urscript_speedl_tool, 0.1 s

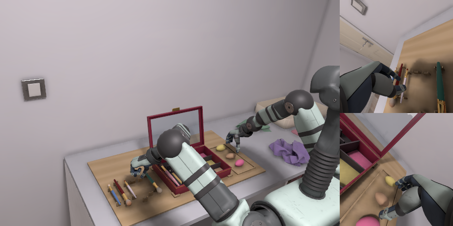R 370 741 1169, 0 100 0, -37 0 93, 72, tips 13 -3 105, 18 81 105, 3 81 105, -10 83 102. L -64 737 900, -4 100 4, 99 5 -15, 6, tips 13 -26 105, 13 -53 105, 5 -36 62, -8 -34 55. Base. Camera 1670, 4 45 89, 100 -8 0

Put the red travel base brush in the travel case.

speedl(in_tool([-0.003, 0.001, 0.001, 0.00, 0.00, 0.00]), a=5) # right
rq_move(27) # right
set_thumb([0.000, 0.000, 0.000]) # right
set_index([0.000, 0.000, 0.000]) # right
set_middle([0.000, 0.000, 0.000]) # right
set_ring([0.000, 0.000, 0.000]) # right
speedl(in_tool([-0.067, -0.145, 0.021, -0.20, -0.15, -1.31]), a=5) # left
rq_move(235) # left
set_thumb([0.000, 0.000, 0.000]) # left
set_index([0.000, 0.000, 0.000]) # left
set_middle([0.000, 0.000, 0.000]) # left
set_ring([0.000, 0.000, 0.000]) # left
set_base([0.000, 0.000, 0.00])
